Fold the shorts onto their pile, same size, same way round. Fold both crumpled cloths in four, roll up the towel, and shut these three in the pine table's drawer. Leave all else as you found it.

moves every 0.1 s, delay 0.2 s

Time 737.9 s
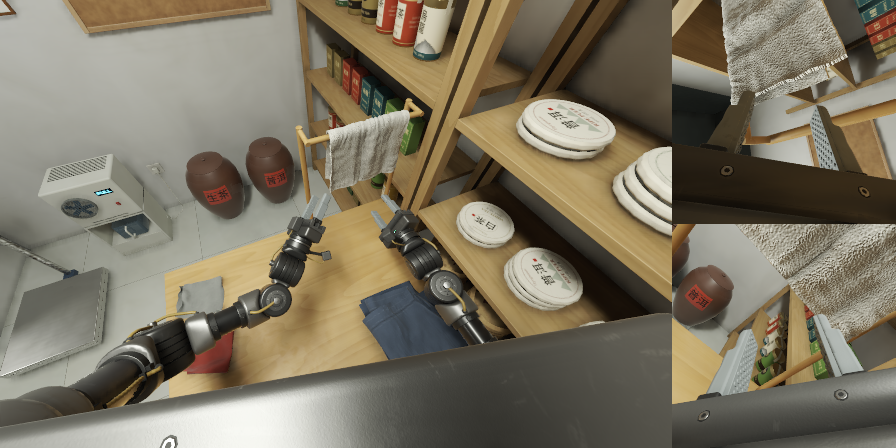C555 R528643372459502591540411520054e583642252 L485628366538468587442564549053e411633269 E491554

hold
hold
hold
hold
R499500501
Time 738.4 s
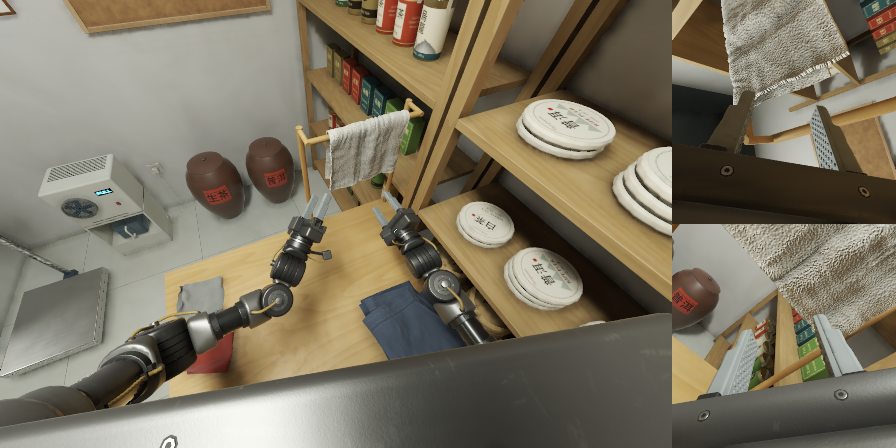C555 R529641373460498591540410516054e582642252 L485627366538468587440563549053e412633269 E491554

hold
L500499500
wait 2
L500500500
R502496502504501500500 L500499500501498500500
R506490507511503499500 L501498501503496502500
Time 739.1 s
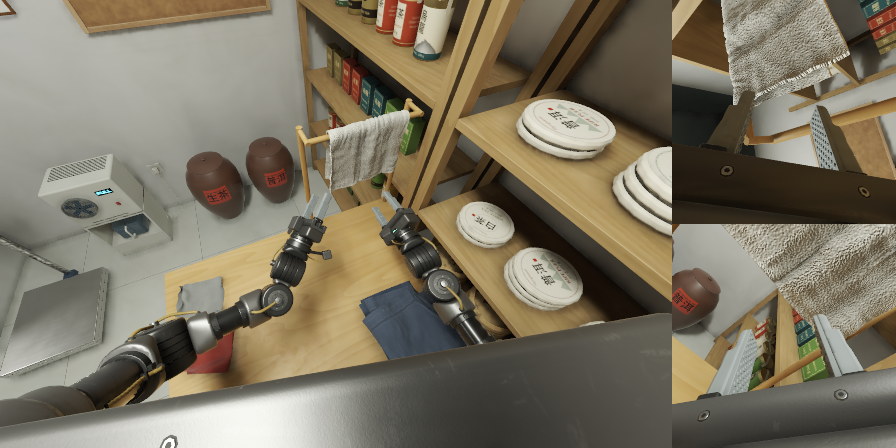C555 R528641374460498591540410516054e582642252 L485627366538468587440563549053e412633269 E491554

R510485512516505499500 L502497502504495503500
R512483514519505499500 L502497502505494504500
R512482514519505499500 L502497502505494504500
R512482513519505499500 L502496502505494504500
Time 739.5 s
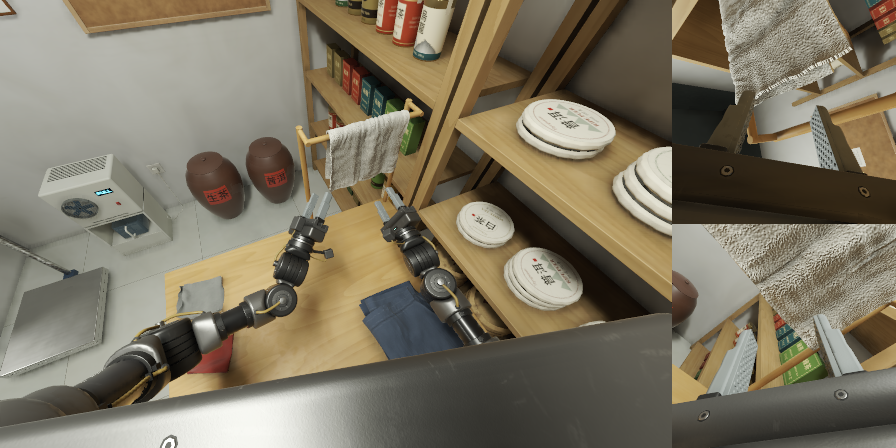C555 R531637377464482592539408498054e580642255 L486626366534465587435559549053e415633269 E491554

R513482513519505499500 L502496502504494504500
R514482512519505498500 L502496502504494504500
R514483512519505498500 L502497502504494504500
R514483512519505499500 L503496502505494504500
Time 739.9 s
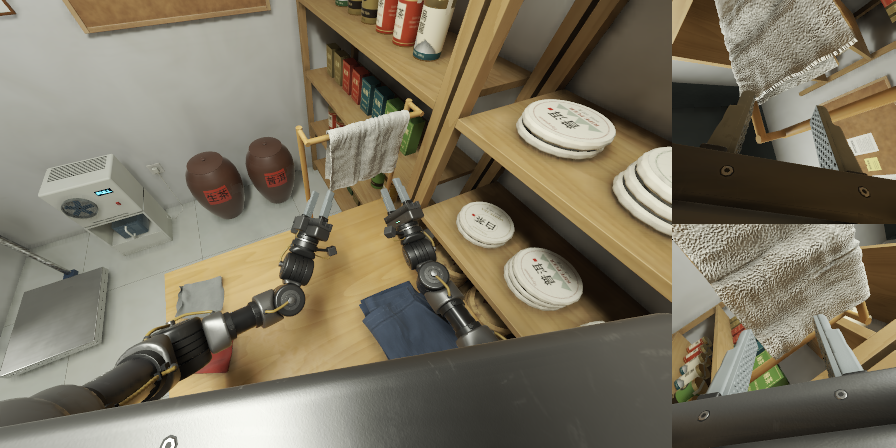C555 R536631382468463587537410476054e578642259 L487625367529462588429553547053e419634270 E491554

R513484511518505499500 L502496501505495504500
R512485510516505499500 L501497501504495503500
R509489507512504499500 L501497501503496502500
R507492505509502500500 L501498501502497501500
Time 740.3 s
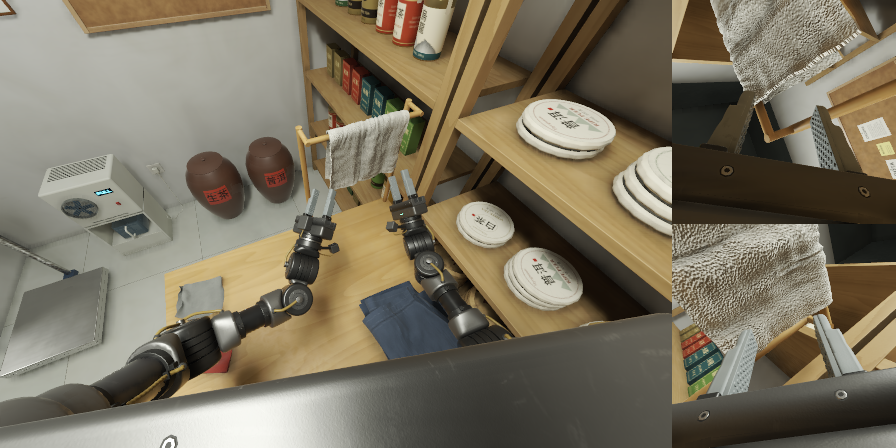C555 R541624386473442577533420450054e574641270 L487624368525458587423546544053e424634270 E491554

R505495502505501500500
L500499500501499501500
hold
L500500499
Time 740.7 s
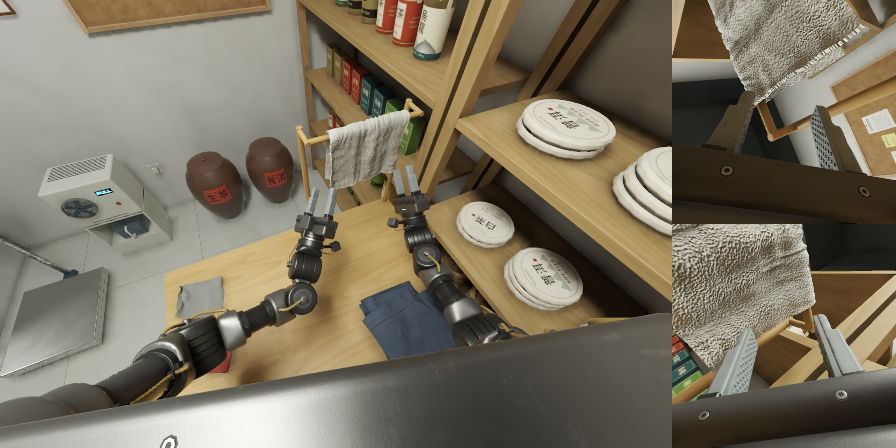C555 R543622388475435572531424443054e573640274 L488623368523456587421544543053e426634271 E491554

hold
R500501500
R500504500e499505500 L500504500e498503503
R500511500e499512500 L500511500e498510503
R500520500e499520500 L500521500e499519501
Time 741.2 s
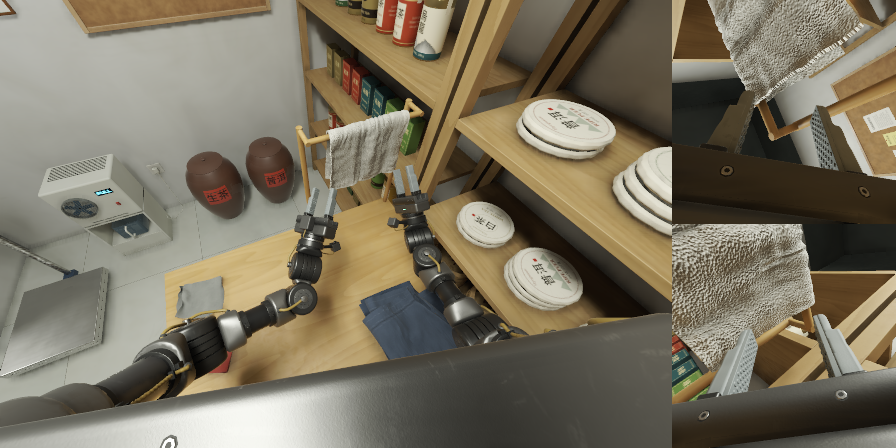C555 R543622388475436572531424443054e573640274 L488623368523456587421544543053e426634271 E491554

R500528500e499523501 L500527500e502524499
R500530500e498524501 L500530500e503525498
R500526500e499523501 L500526500e501524499
R500523500e499523501 L500524500e500524499
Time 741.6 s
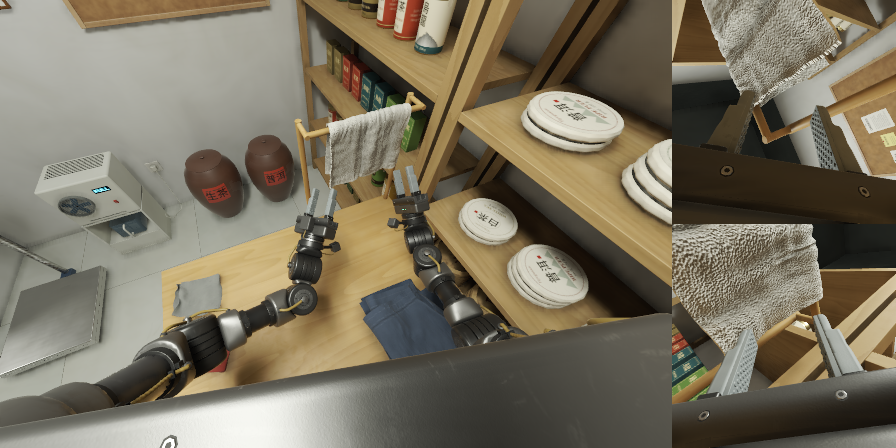C555 R544623388475436572531424443054e572641274 L488624368523456587421544543053e427635271 E491554

R500523500e500523500 L500523500e499524500
R500523500e500524500 L500523500e499524500
R500523500e500524500 L500523500e499524501
R500521500e501524500 L500520500e498523501
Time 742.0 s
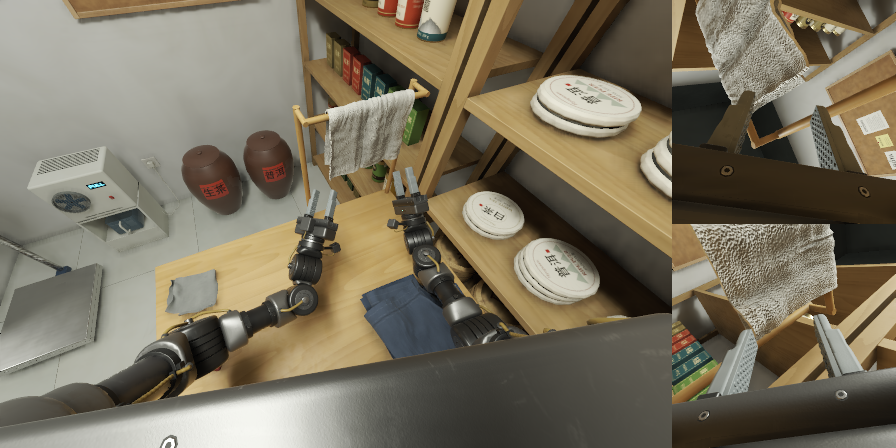C555 R544624388475436572531424443054e572640274 L488625368523456587421544543053e427634271 E491554

R500516500e502522499 L499515500e496521502
L500507500
hold
R500499499
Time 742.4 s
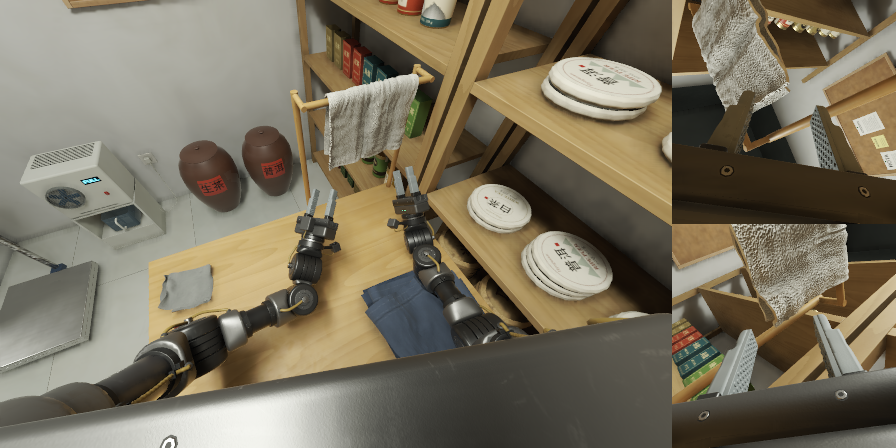C555 R544623388475436572531424443054e572640274 L488624368523456587421543543053e426634271 E491554

hold
hold
R500500501 L501499501
R500499503 L502498502500500500503
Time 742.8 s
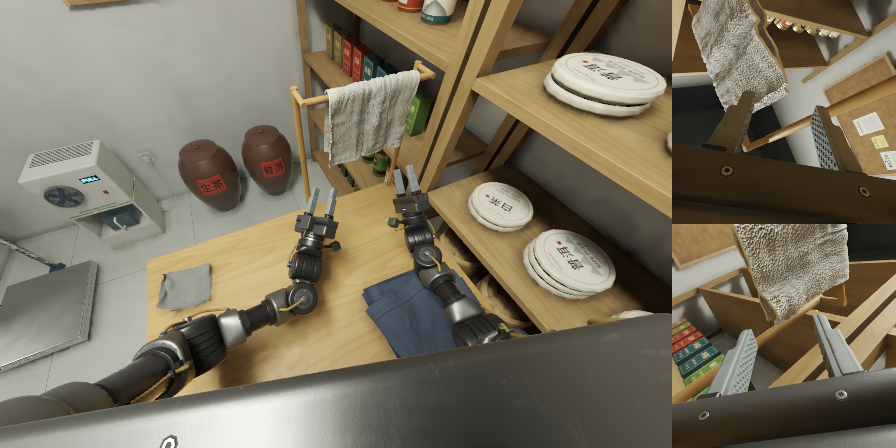C555 R544622388475436572531424443054e573640274 L488623368523456587421543543053e426634271 E491554

R500497505 L504495503
R501495506500500500497 L505494505
R501494508 L507491507499501499500
R500492510 L508490509
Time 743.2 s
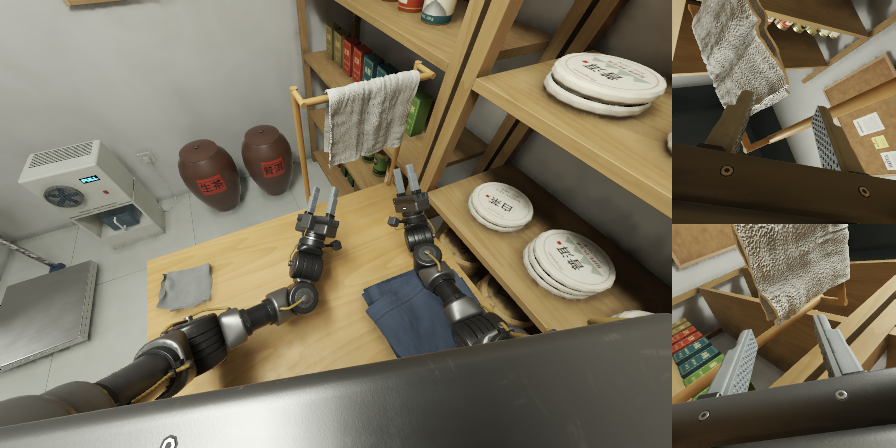C555 R544621389475436572531424443054e573640275 L489622369523456587421543543056e427633272 E491554

R499492511 L508489510
R499491511 L507490511
R498491510 L506491511
R497491510 L506492511
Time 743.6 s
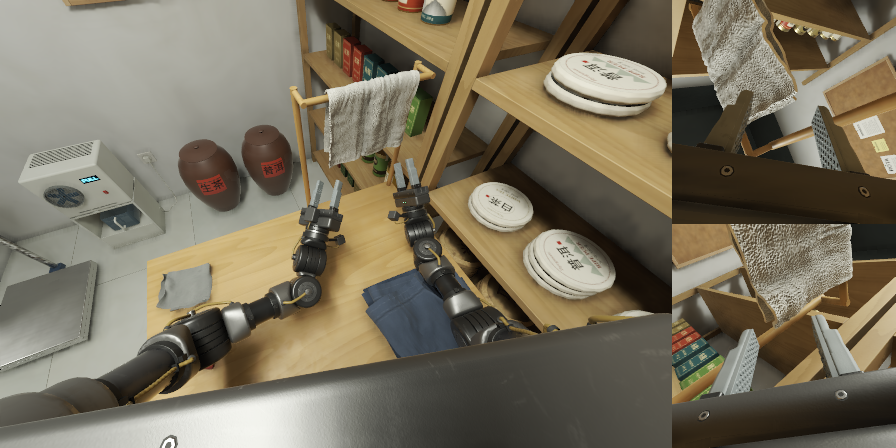C555 R544619392475436572531424443051e572639278 L491619372523456587422545543056e428632275 E491554

R496491511 L506492511
R496490512 L505492512
R496489512 L504493513
R496490511 L503493515
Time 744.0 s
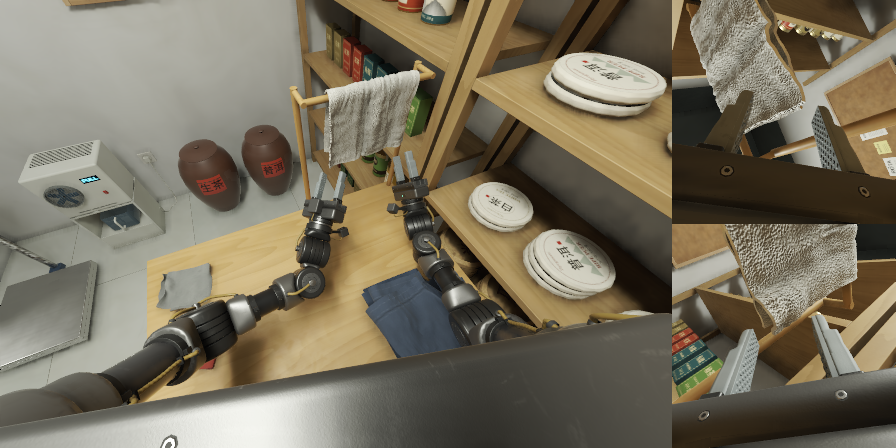C555 R543615396475436572531424443051e572637282 L494615376523456587422544543056e431630278 E491554

R496490510 L503494514
R497492509 L502495511
R497494507 L501497508
R498495505 L500498506
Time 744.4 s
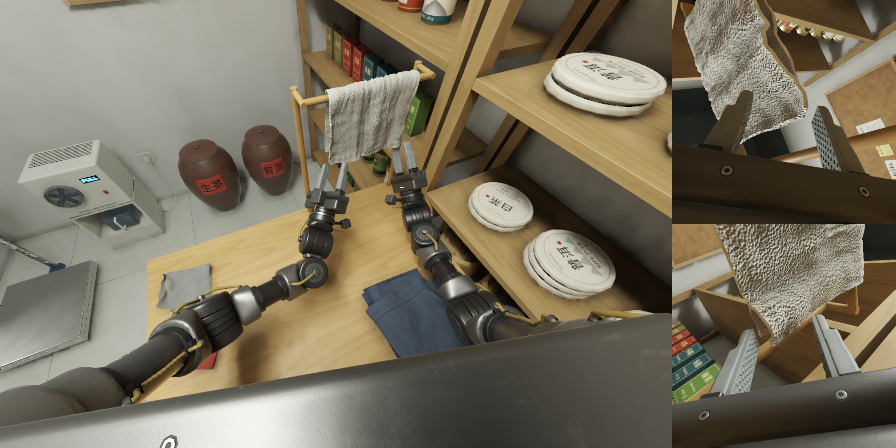C555 R541611401475436572531424443051e571636286 L495613381523456587422545543056e434628281 E491554

L500499503
hold
hold
hold
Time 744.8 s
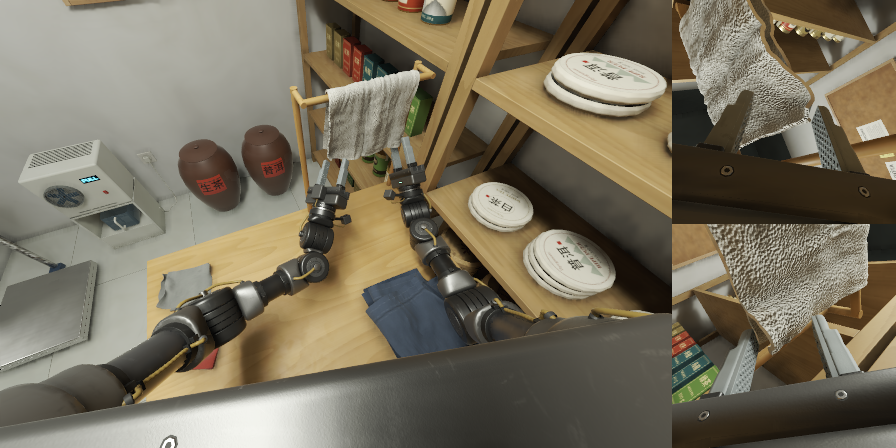C555 R540609403475436572531424443051e570635288 L495612384523456587422544543056e435626283 E491554

L500500500
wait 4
R500499500 L499500500500500500508
R500498500 L499500500500500500514
R500497500 L498501501
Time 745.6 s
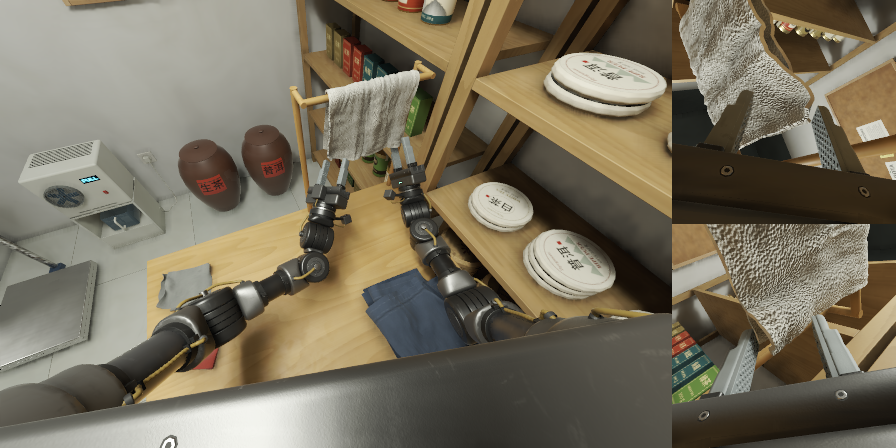C555 R540609403475436572531424443051e570635288 L495612384523457587422545543056e435626283 E491554

R500496499500500499500 L498501501501500500506
R500496499 L498501501
L498500501
R500498500
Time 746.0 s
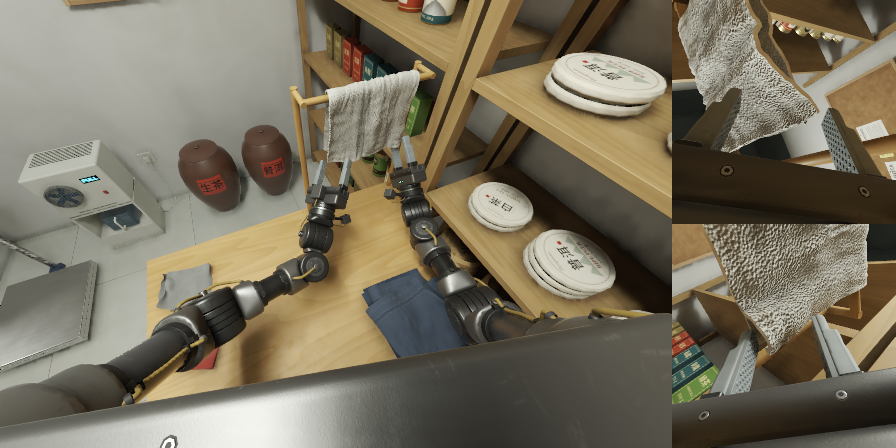C555 R541609403475436572531424443051e570635287 L495612384523456587422544543076e435626283 E491554

L499500500
hold
hold
R500500500
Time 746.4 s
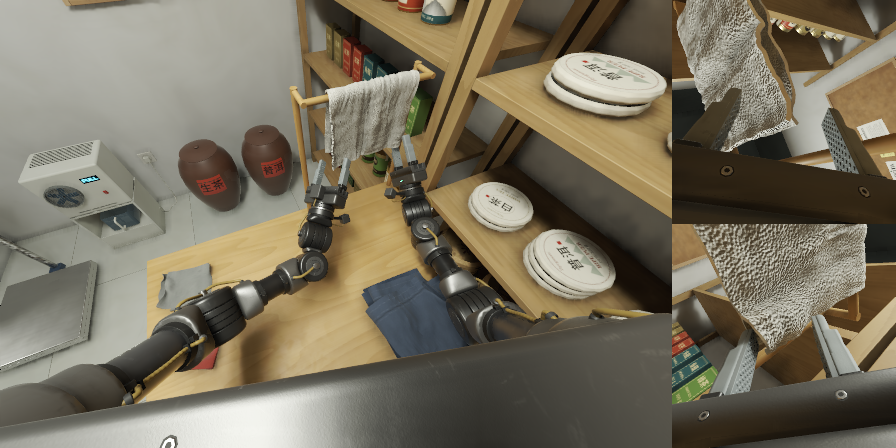C555 R541608403474436572531424443051e571635287 L494612384523456587422544544076e435626283 E491554

hold
hold
hold
hold
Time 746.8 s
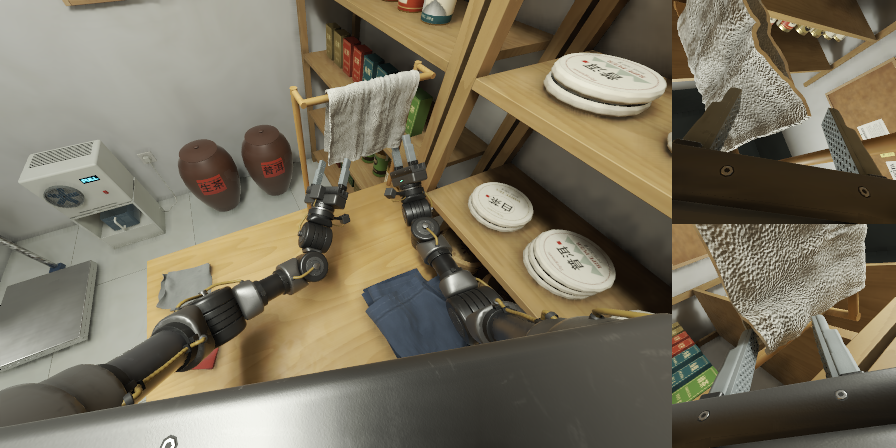C555 R541608403474436572531424443051e571635287 L494612384523456587422544544076e435626283 E491554

hold
hold
hold
hold
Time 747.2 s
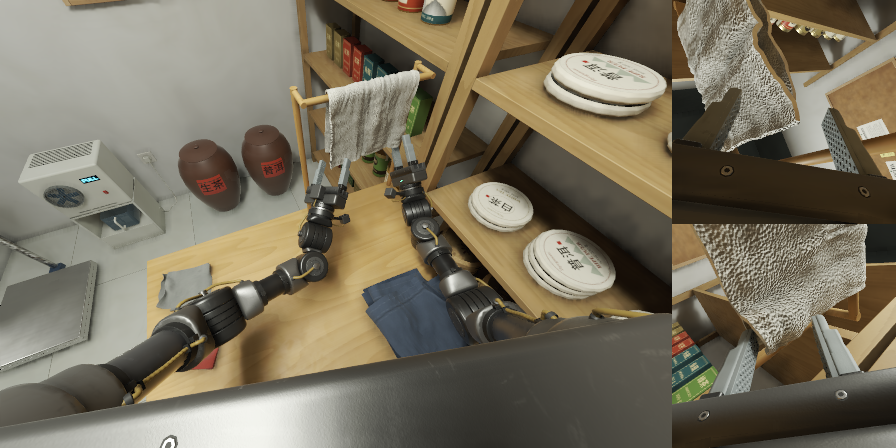C555 R541608403474436572531424443051e571635287 L494612384523456587422544544076e435626283 E491554

hold
hold
hold
hold
